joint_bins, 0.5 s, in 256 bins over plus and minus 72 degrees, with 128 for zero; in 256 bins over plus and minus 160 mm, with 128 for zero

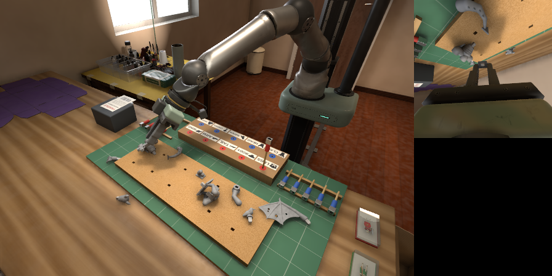R joints 7 53 -22 65 15 25 14, 795 -279 101, 57 -34 -75, 60 79 10, 20. Torso joints 448. Base. Camera 1122 138 491, -66 -44 -61, -56 83 0

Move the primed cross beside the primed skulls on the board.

115 121 131 143 127 121 130 40 128 128 128 128
